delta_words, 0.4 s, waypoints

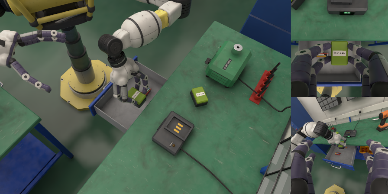R -375 802 588, 93 37 -8, -22 34 -92, 202, tips 29 -117 235, 29 116 235, -29 116 235, -29 -116 235. L -25 1087 588, 32 92 -24, -59 -1 -81, 60, tips 29 42 234, 29 -43 234, -29 -45 234, -29 44 234. Camera 1327, 2 88 47, 100 -3 0

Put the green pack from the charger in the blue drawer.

R right 0 L left 3 down 120 away 2 tipaway 1 tipleft 1 close 15t500481494i500528491m500529491r500472491
